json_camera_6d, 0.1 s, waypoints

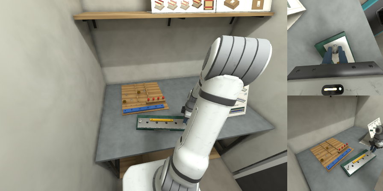R 291 173 730, 0 75 66, -36 62 -70, 17. Base. Camera 692, 0 -74 -67
{"arm": {"position": [0.291, 0.173, 0.730], "rotation": [0.932, 0.244, -0.268, -0.362, 0.618, -0.698], "gripper": 0.017}, "base": [0.000, 0.000, 0.000]}

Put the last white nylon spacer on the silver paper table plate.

{"arm": {"position": [0.291, 0.189, 0.744], "rotation": [0.932, 0.242, -0.270, -0.363, 0.622, -0.694], "gripper": 0.008}, "base": [-0.001, 0.000, 0.000]}
